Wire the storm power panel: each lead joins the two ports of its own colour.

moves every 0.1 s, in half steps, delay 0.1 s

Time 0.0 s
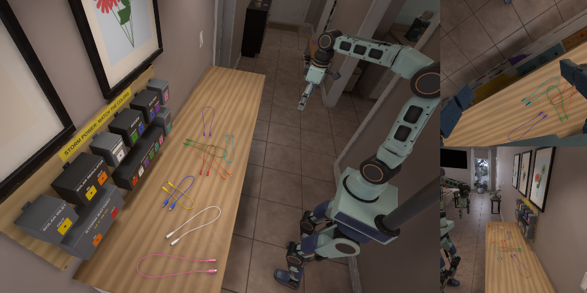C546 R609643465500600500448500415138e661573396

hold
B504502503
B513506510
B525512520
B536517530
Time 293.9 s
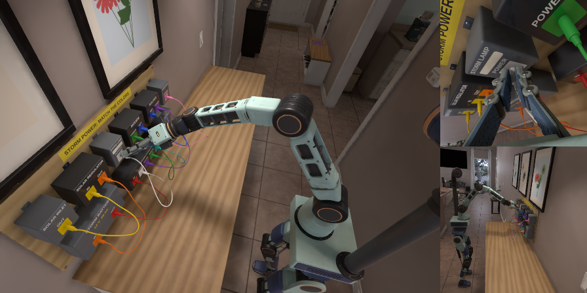C546 R423658386414545476518571568010e552590366

R488502503
R496500500500502502520
R498500500500502502500
hold
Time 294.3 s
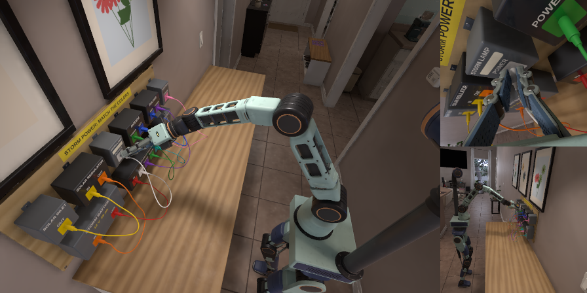C546 R423658386413544476518571568016e553589365

hold
R506498502
R528490505
R556480505
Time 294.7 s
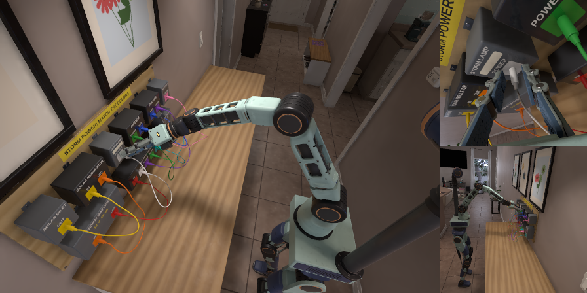C546 R424658386413544477518571568030e554589365

R586478498502496502500
R599488485506492504500
R599506466512480507500
R590524448521468511500
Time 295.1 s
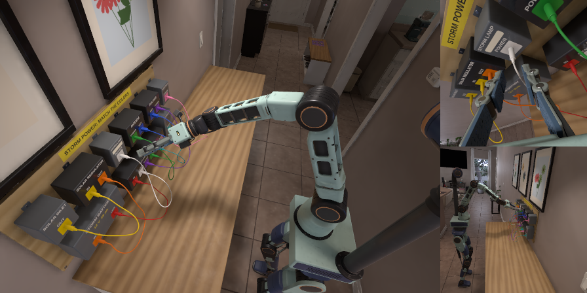C546 R446655383413542473510568573030e569580362

R583532442523464515500
R583534438523462515500
R585536436525460515500
R585536438525460515500
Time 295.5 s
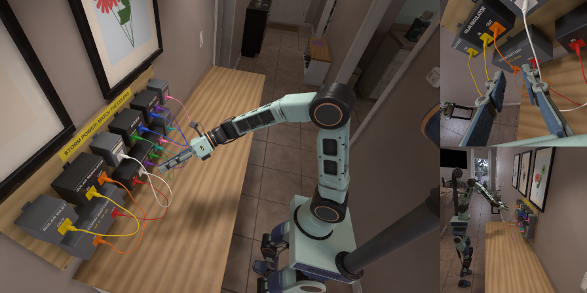C546 R464662370417538458482553583030e575578361

R585536438525460515500
R585536436525460515500
R585536438525460515500
R581534440523462515500
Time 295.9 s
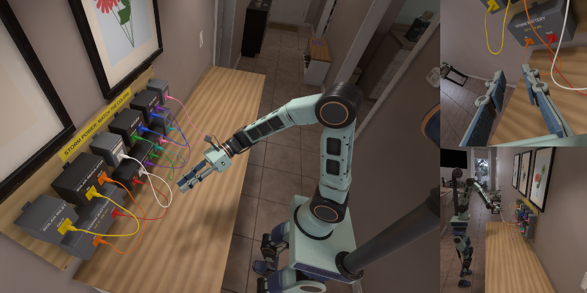C546 R483669356427538443453533582030e578576361

R548520464514476509500
R516508489
hold
hold
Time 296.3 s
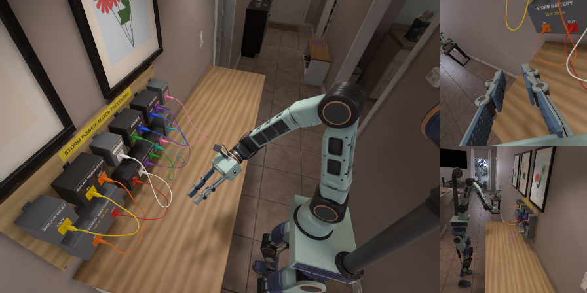C546 R489672352431538438444526579030e579576361

hold
hold
hold
hold
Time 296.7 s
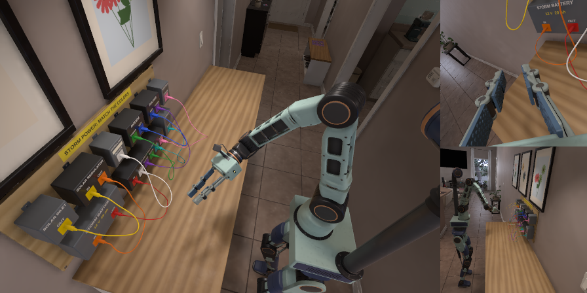C546 R489672352432538438444526578030e578576361

hold
hold
hold
hold
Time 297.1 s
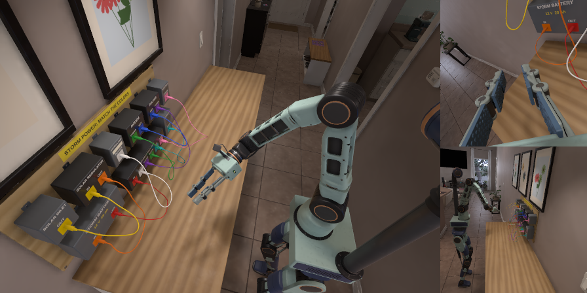C546 R489672352432539438444526578030e578576361

done
